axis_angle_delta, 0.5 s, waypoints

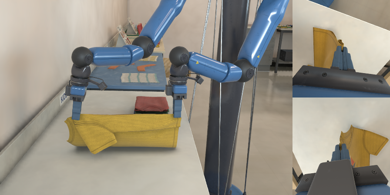R 673 -366 177, 12 -9 -99, -83 -56 -5, 5. L 455 -49 176, 4 3 -100, 82 57 5, 4. Base. Camera 1481 371 605, -83 -45 -31, -48 88 2

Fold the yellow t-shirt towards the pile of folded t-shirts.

right position: 0.4 -0.9 4.0; rotation: 0.53 -0.81 -0.27 8.4; gripper: 0.0
left position: 1.7 -0.1 4.0; rotation: 0.52 -0.81 -0.27 8.7; gripper: 0.2
base: 0.0 0.0 0.0
